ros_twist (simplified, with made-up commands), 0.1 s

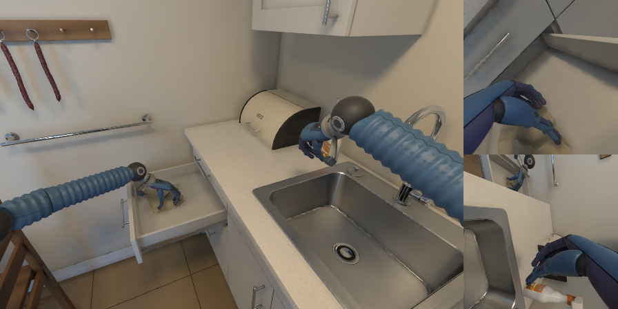R 909 -205 1088, 47 -24 -85, 45 89 0, 18, tips 15 25 144, 23 58 142, 6 58 142, -11 58 138. L 907 432 664, -5 -5 -100, -70 71 0, 61, tips 15 -3 143, 23 -80 142, 6 -80 142, -10 -80 137. Camera 241 -167 1457, 80 31 -51, 36 -93 0

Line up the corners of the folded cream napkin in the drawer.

right_twist: {linear: {x: 0.000, y: 0.000, z: 0.000}, angular: {x: 0.00, y: 0.00, z: 0.00}}
right_gripper: {position: 0.018}
right_thumb: {thumb_x: 0.000, thumb_y: 0.000, thumb_z: 0.000}
right_index: {index_x: 0.000, index_y: 0.000, index_z: 0.000}
right_middle: {middle_x: 0.000, middle_y: 0.000, middle_z: 0.000}
right_ring: {ring_x: 0.000, ring_y: 0.000, ring_z: 0.000}
left_twist: {linear: {x: 0.004, y: 0.005, z: -0.021}, angular: {x: -0.04, y: 0.01, z: 0.18}}
left_gripper: {position: 0.076}
left_thumb: {thumb_x: 0.000, thumb_y: 0.018, thumb_z: -0.002}
left_index: {index_x: 0.000, index_y: -0.027, index_z: 0.000}
left_middle: {middle_x: 0.000, middle_y: -0.024, middle_z: 0.000}
left_ring: {ring_x: 0.000, ring_y: -0.020, ring_z: 0.000}
